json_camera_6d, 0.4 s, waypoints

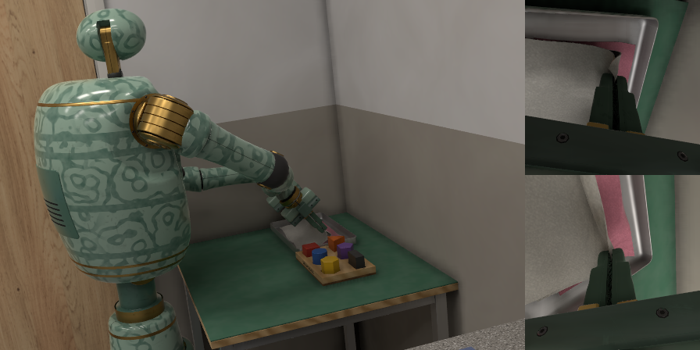R 178 158 1921, 68 66 31, 69 -72 4, 2. L 135 126 2099, 68 66 32, 71 -70 -5, 3. Base. Camera 656, -12 -97 -22
{"right": {"position": [0.178, 0.158, 1.921], "rotation": [-0.253, -0.183, 0.950, 0.688, -0.724, 0.043], "gripper": 0.002}, "left": {"position": [0.135, 0.126, 2.099], "rotation": [-0.185, -0.260, 0.948, 0.711, -0.701, -0.053], "gripper": 0.003}, "base": [0.000, 0.000, 0.000]}

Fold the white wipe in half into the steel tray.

{"right": {"position": [0.195, 0.173, 1.928], "rotation": [-0.256, -0.187, 0.948, 0.683, -0.729, 0.041], "gripper": 0.004}, "left": {"position": [0.152, 0.140, 2.106], "rotation": [-0.186, -0.262, 0.947, 0.708, -0.704, -0.056], "gripper": 0.006}, "base": [0.000, 0.000, 0.000]}
